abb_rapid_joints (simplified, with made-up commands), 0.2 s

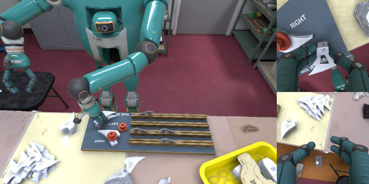R joints 23 66 -10 133 51 -88 123, 434 -321 187, 54 0 -84, 22 -96 14, 33, tips 0 -26 145, 12 25 146, -12 25 147. L joints 74 10 -52 56 60 -99 110, 496 -12 63, -12 5 -99, -54 -84 2, 26, tips 0 22 145, 12 -21 147, -12 -21 147. Torso joints 481. Base. Camera 913 195 716, -67 -4 -74, -4 100 -1
T_ROB_R: MoveAbsJ [23.3,66.1,-9.7,132.5,50.9,-87.8,122.9], v10, fine, tool0;
T_ROB_R: g_MoveTo 33.3;
T_ROB_R: Set_thumb [0.0,-25.6,145.1];
T_ROB_R: Set_index [11.5,24.8,146.5];
T_ROB_R: Set_middle [-11.5,24.8,146.6];
T_ROB_L: MoveAbsJ [74.2,10.0,-52.1,55.9,60.1,-98.7,110.0], v10, fine, tool0;
T_ROB_L: g_MoveTo 25.7;
T_ROB_L: Set_thumb [0.0,21.9,145.1];
T_ROB_L: Set_index [11.5,-20.7,146.8];
T_ROB_L: Set_middle [-11.5,-21.1,146.6];
Set_torso [481.4];
Set_base [0.0,0.0,0.0];

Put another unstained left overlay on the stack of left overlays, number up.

T_ROB_R: MoveAbsJ [23.4,66.1,-9.8,132.6,50.9,-87.9,122.9], v10, fine, tool0;
T_ROB_R: g_MoveTo 33.6;
T_ROB_R: Set_thumb [0.0,-25.7,145.0];
T_ROB_R: Set_index [11.5,24.9,146.4];
T_ROB_R: Set_middle [-11.5,24.9,146.5];
T_ROB_L: MoveAbsJ [74.6,8.7,-52.9,53.1,59.6,-98.3,109.1], v60, fine, tool0;
T_ROB_L: g_MoveTo 23.3;
T_ROB_L: Set_thumb [0.0,20.4,144.6];
T_ROB_L: Set_index [11.5,-20.2,146.7];
T_ROB_L: Set_middle [-11.5,-19.8,146.9];
Set_base [0.1,0.0,0.0];
